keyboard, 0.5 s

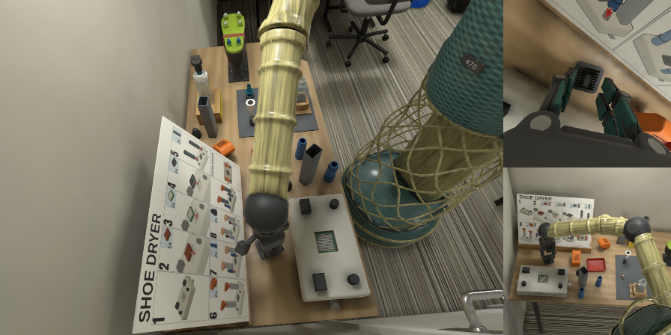R -4 688 169, 0 100 -1, -39 1 92, 46. Base. Camera 754, -6 86 50, 100 7 0

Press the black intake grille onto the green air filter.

> f34 w1 x45
